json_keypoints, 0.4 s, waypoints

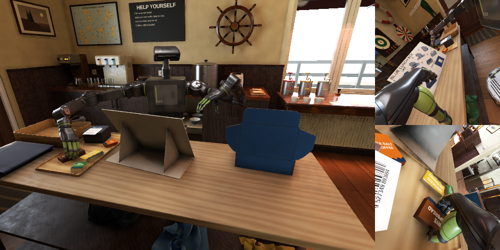R 566 -460 23, 20 -16 -97, 61 79 -1, 63, tips 15 7 125, 21 84 125, 4 85 125, -12 85 122, -27 85 109. L 393 270 190, 5 -20 -98, -24 95 -20, 96, tips 15 12 123, 21 -106 124, 4 -107 125, -13 -107 121, -28 -104 102. Base. Camera 1453 154 518, -93 0 -36, 0 100 -1
{"right": {"points": [541.6, -440.2, 138.8, 540.7, -492.5, 23.1, 591.0, -426.8, 22.6], "thumb": [15.4, 6.8, 124.7], "index": [20.6, 84.4, 125.4], "middle": [4.1, 84.6, 125.3], "ring": [-12.3, 85.3, 121.8], "little": [-27.5, 85.1, 109.4]}, "left": {"points": [386.9, 293.9, 307.2, 379.2, 325.4, 177.9, 406.7, 215.2, 201.5], "thumb": [15.2, 12.4, 122.9], "index": [21.0, -105.6, 123.9], "middle": [4.4, -107.1, 125.4], "ring": [-12.6, -106.7, 121.2], "little": [-28.2, -104.2, 102.1]}, "base": [0.0, 0.0, 0.000]}

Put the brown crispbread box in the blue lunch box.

{"right": {"points": [541.6, -440.2, 138.7, 544.6, -487.4, 23.0, 587.1, -431.8, 22.6], "thumb": [15.4, 11.9, 124.7], "index": [20.6, 76.6, 125.4], "middle": [4.1, 76.8, 125.3], "ring": [-12.3, 77.5, 121.8], "little": [-27.4, 78.1, 109.1]}, "left": {"points": [386.8, 293.9, 307.3, 379.0, 325.4, 178.0, 406.6, 215.2, 201.6], "thumb": [15.1, 12.6, 123.4], "index": [21.0, -105.7, 123.9], "middle": [4.4, -106.9, 125.5], "ring": [-12.6, -106.5, 121.3], "little": [-28.2, -104.1, 102.2]}, "base": [-0.1, -0.1, 0.000]}
